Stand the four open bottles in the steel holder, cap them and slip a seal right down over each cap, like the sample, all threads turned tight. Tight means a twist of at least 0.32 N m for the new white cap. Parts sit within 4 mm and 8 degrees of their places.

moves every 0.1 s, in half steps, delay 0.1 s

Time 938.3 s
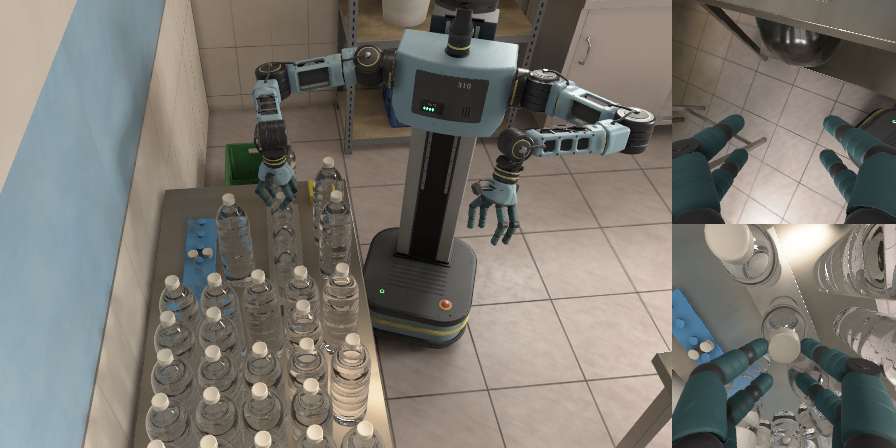C546 R469784545501600500595500469026t519480632i519522632m481518631r481483631e463741620 L601769504483591462454527584071t519543631i519456631m481456631r481544631e684722544

Rt500509497i500486495m500492497r500508497
Rt500522492i500470487m500476488r500524488
R501502503t500532484i500457474m500464475r500536475
R501508503t499533482i500453469m500466474r500534474
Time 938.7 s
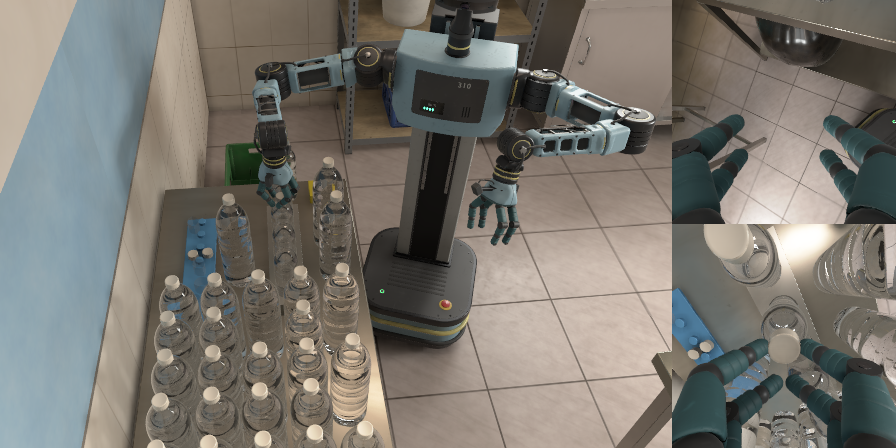C546 R469784545500600500595500469024t519481631i519521631m481506627r481494627e463741620 L601769504483591462454527584071t519543631i519456631m481456631r481544631e684722544

R499512504499512502500t499529485i500457473m500474481r500526481
R497514503499530502500i500456473
R492514506499560502500i500456472m500474481r500526481
R487514507500586500500m500473480r500526480e498496512
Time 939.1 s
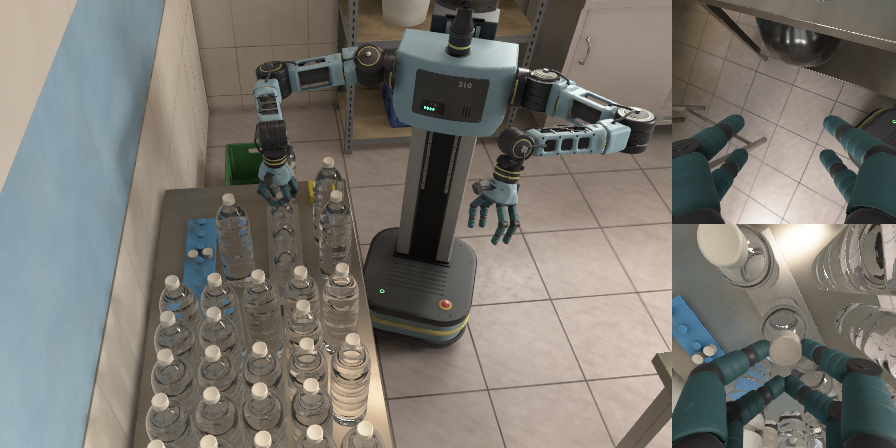C546 R469784545500600500592500461022t518482630i519520631m481505626r481495626e463741621 L601769504483591462454527584071t519543631i519456631m481456631r481544631e684722544

R486514510500610500500e498494514
R485514514500624500500t501529485i500455471r500527480e497490516
R485518521499632502500
R486520525499634502500
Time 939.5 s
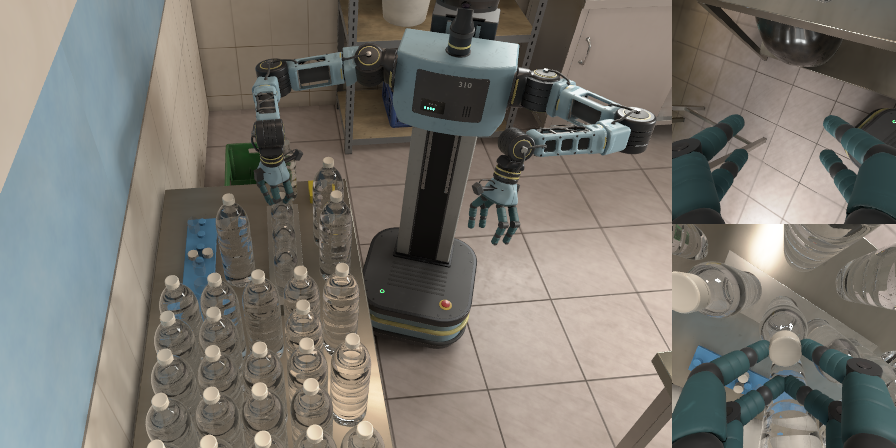C546 R467784547500600500554500416022t518482630i519520631m481505626r481495626e463740622 L601769504483591462454527584071t519543631i519456631m481456631r481544631e684722544

R487524527499636502500
R491526529500636500500
R495528528502636501500
R498528527502636501500t499530485i500455470m500472479r500528479
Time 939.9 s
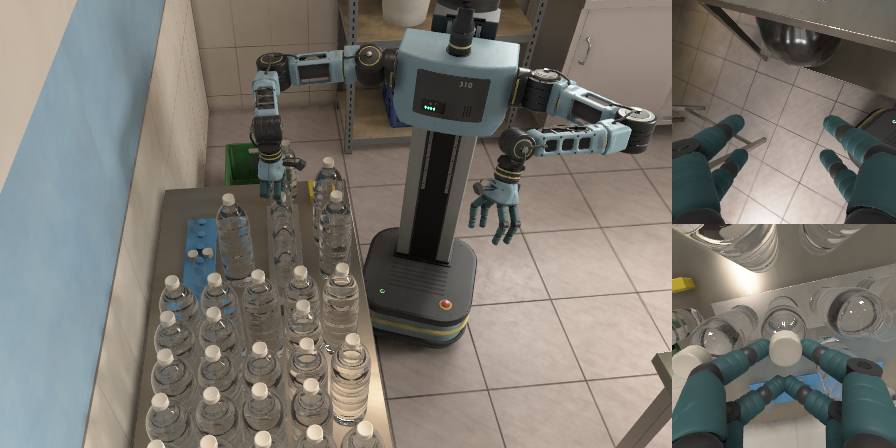C546 R466785551500600499483499402022t519482630i519520631m481505626r481495626e462738627 L602769504483591462454527584071t519543631i519456631m481456631r481544631e684722544

R503528524502636501500
R505528523504636501500t500530484i500454469m500472478r500528478
R509528518504636501500
R510528514504638499500
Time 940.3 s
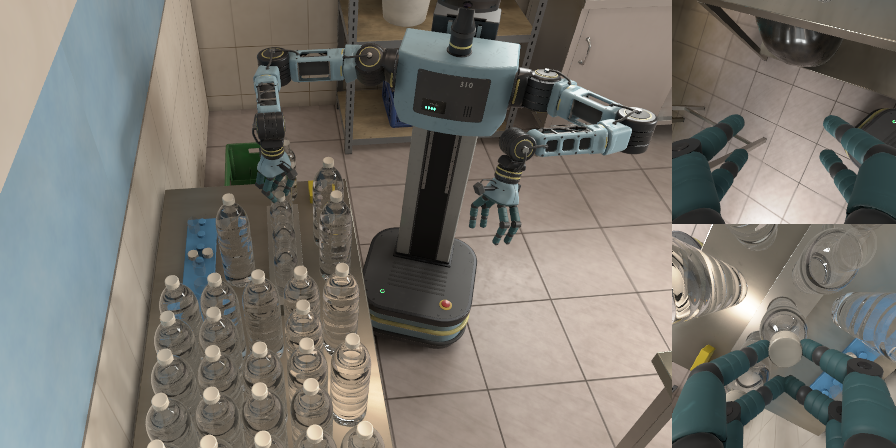C546 R467785554500600498420499440022t519482630i519520631m481505626r481495626e462737631 L602769504483591462454527584071t519543631i519456631m481456631r481544631e684722544

R512528510504638499500m500471478
R514526509505636497500
R513526504505636497500
R513526500505634497500
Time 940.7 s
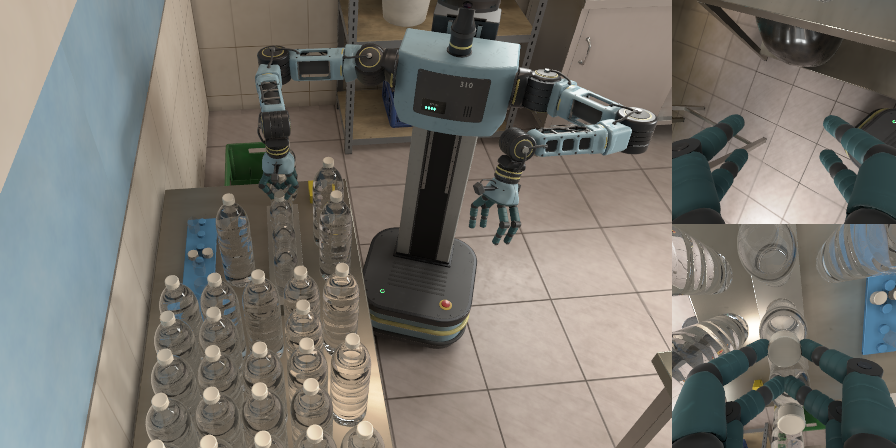C546 R470785555500600497401500511022t519482630i519520630m481505626r481495626e462736632 L602769504483591462454527584071t519543631i519456631m481456631r481544631e684722544

R511526497505620497500
R507526498507600498500
R502526501505566497500
hold
